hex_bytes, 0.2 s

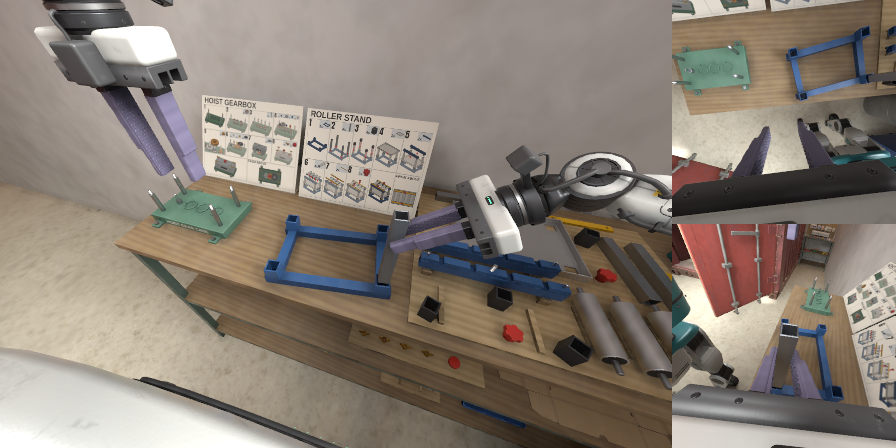R 115 315 272, -81 57 13, 15 -1 99, 25. L -245 187 308, 0 100 0, 96 0 -27, 50. Base. Head 15 45. Camera 526, 0 71 70, 100 0 0

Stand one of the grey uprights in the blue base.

7B580083A800800800FFF8008008008008008009B6800800800800800
